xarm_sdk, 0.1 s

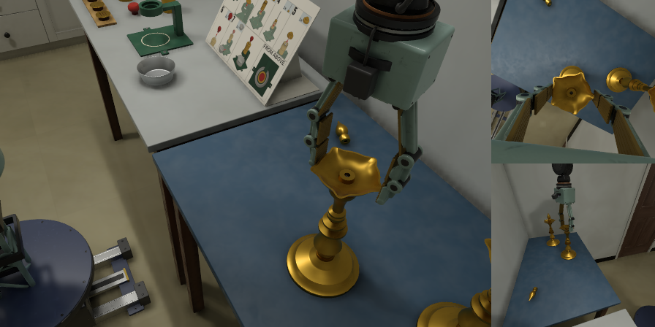R 650 689 276, 0 0 -100, 93 38 0, 107. Camera 970 332 730, -63 34 -70, 46 89 2
arm.set_servo_cartesian([650.0, 688.6, 275.7, 179.9, 0.0, 112.1])
arm.set_gripper_position(514)

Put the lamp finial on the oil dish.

arm.set_servo_cartesian([650.0, 688.7, 267.7, 179.9, 0.0, 112.1])
arm.set_gripper_position(468)
